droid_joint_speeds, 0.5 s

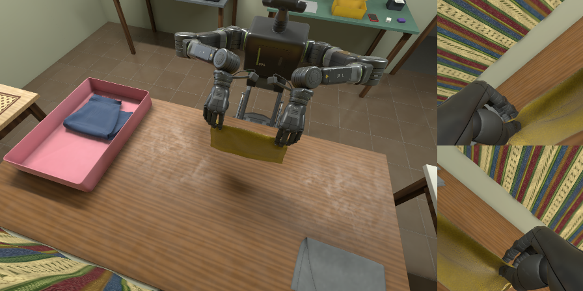R joints 116 29 -85 83 65 -76 54, 655 -112 272, 18 0 -98, 98 5 18, 0, tips 19 39 124, 22 55 126, 2 50 125, -13 47 122, -28 49 109. L joints 123 29 -97 83 73 -69 55, 656 113 272, 17 0 -98, -98 6 -17, 3, tips 18 -38 124, 22 -57 127, 5 -56 126, -13 -48 121, -28 -49 110. Torso joints 188. Base. Camera 1145 30 870, -55 -16 -82, -30 95 2

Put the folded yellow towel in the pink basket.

[0.00, 0.01, 0.00, 0.00, 0.00, 0.00, 0.00, 1.00, 0.000, 0.000, 0.000, 0.000, 0.000, 0.000, 0.000, 0.000, 0.000, 0.000, 0.000, 0.000, 0.000, 0.000, 0.000, 0.00, -0.01, 0.00, 0.00, 0.00, 0.00, 0.00, 1.00, 0.000, 0.000, 0.000, 0.000, 0.000, 0.000, 0.000, 0.000, 0.000, 0.000, 0.000, 0.000, 0.000, 0.000, 0.000, 0.000, 0.000, -0.088, 0.000]
